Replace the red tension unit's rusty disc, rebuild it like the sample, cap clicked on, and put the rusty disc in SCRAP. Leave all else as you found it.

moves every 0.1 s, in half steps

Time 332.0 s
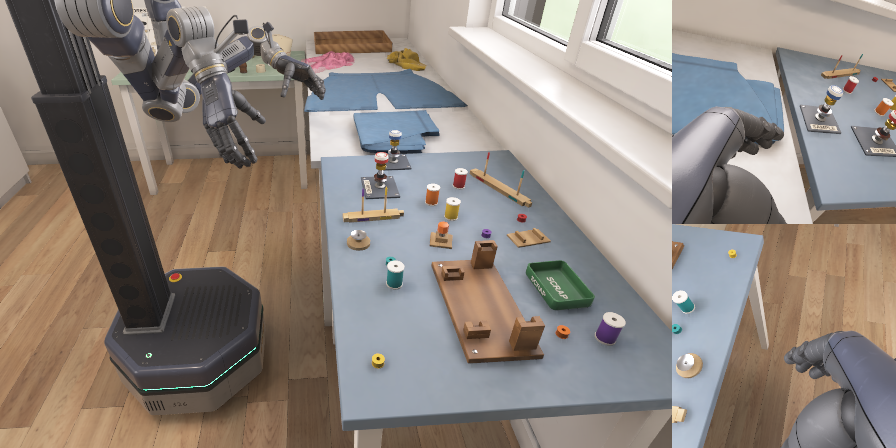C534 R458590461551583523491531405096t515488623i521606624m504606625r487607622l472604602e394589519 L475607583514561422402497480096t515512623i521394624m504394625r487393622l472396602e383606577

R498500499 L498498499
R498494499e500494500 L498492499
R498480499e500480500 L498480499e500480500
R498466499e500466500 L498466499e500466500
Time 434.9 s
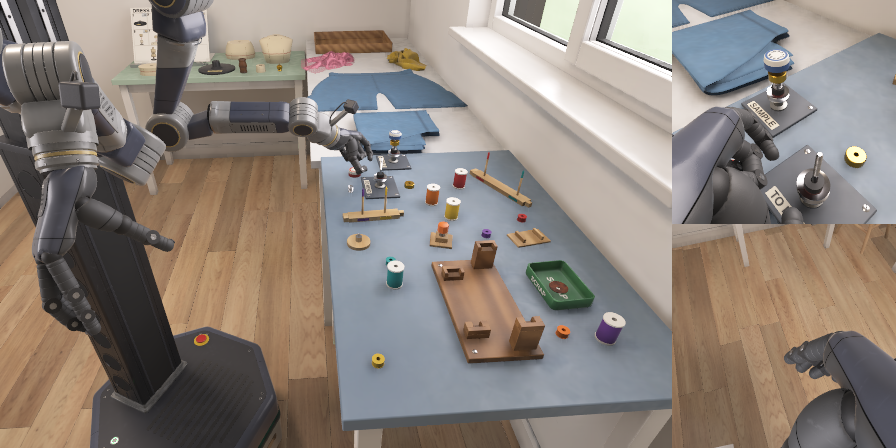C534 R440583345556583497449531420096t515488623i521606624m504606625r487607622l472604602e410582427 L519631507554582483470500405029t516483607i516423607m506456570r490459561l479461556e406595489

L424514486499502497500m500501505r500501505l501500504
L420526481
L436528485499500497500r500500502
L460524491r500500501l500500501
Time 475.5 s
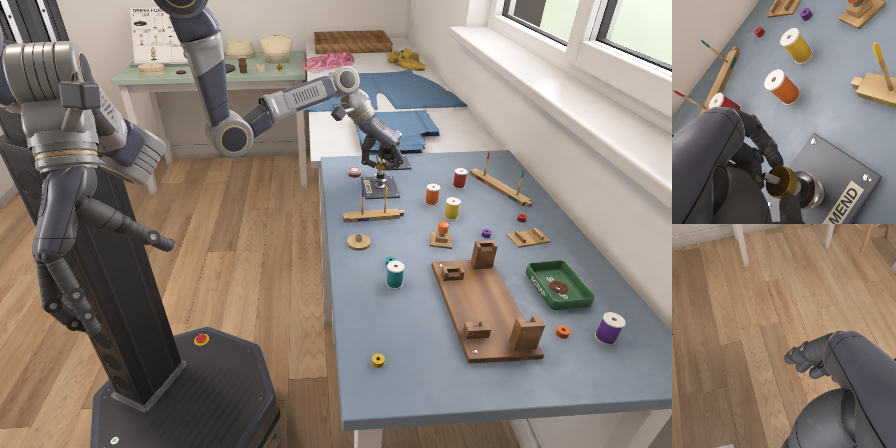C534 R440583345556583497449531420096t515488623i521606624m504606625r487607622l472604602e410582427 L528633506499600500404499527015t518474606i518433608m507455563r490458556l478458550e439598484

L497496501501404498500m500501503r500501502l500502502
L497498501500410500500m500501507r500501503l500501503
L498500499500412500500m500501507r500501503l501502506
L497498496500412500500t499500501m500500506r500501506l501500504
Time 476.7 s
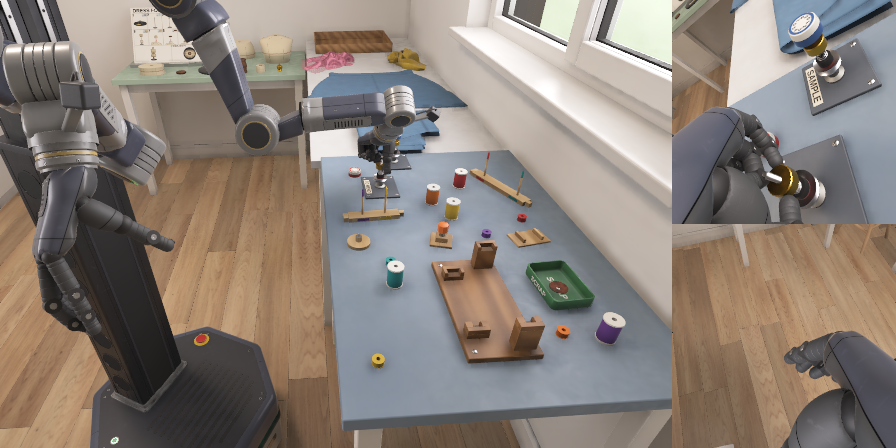C534 R440583345556583497449531420096t515488623i521606624m504606625r487607622l472604602e410582427 L528633505500600500540500408014t517474607i518433608m507457574r490460566l478460559e458592476

L499496497499408502500
L497496496500450500500l500501501
hold
hold
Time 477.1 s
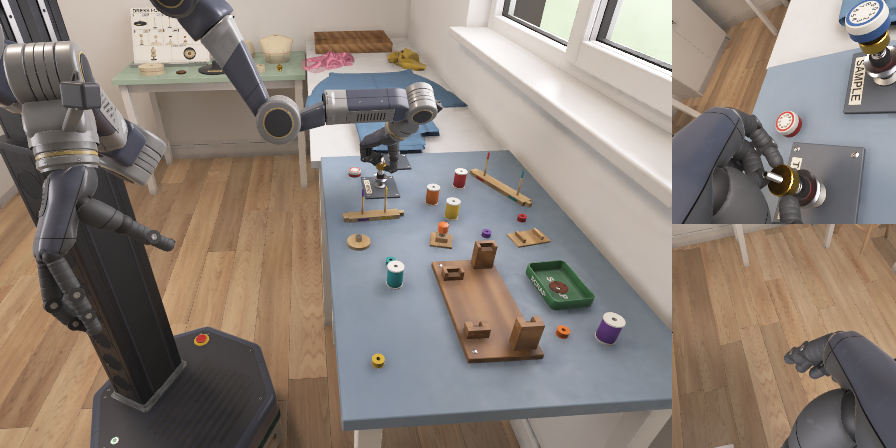C534 R440583345556583497449531420096t515488623i521606624m504606625r487607622l472604602e410582427 L528632505500600500568500426014t517474607i518432608m507457574r490460566l478461559e469586474

hold
L498500499500504500500t500495500i500505500
L499500502500514500500
L499498502498552499500i500505500
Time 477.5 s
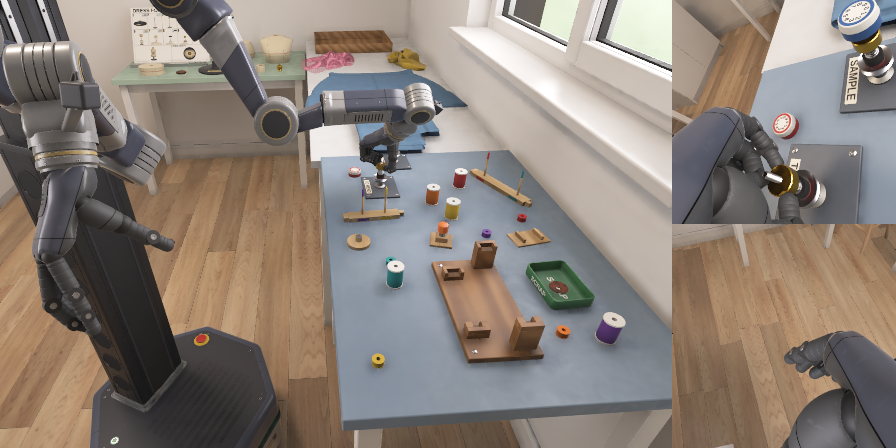C534 R440583345556583497449531420096t515488623i521606624m504606625r487607622l472604602e410582427 L528632505500600500560500420011t517472607i517435609m507457574r490460566l478461560e468586474

L497498501498590499500t501497498i501503498m500500499r500500499l501500499
L497500501500606500500t501493496i501508495m500500497r500500497l501500497
L497500501500608500500t501489495i502511494
L499498502500608500500m500500497r500500497l501500497
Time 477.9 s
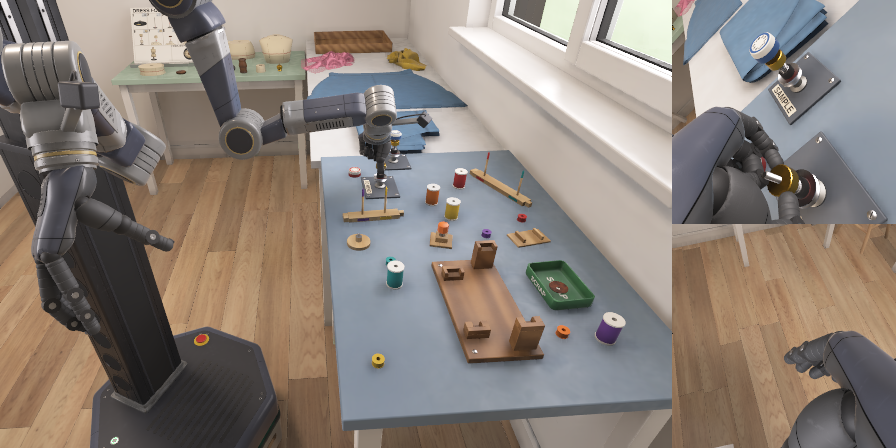C534 R440583345556583497449531420096t515488623i521606624m504606625r487607622l472604602e410582427 L527633506499600499485499401010t517471606i518435607m507457571r490460563l479461557e448595478

L499498502501608498500t501488495i502512495m500500497r500500497
L500498500501606498500m500500497r500500497l501500498
L500498500500602500500m500500497r500500497l500500498
L500498500500596500500
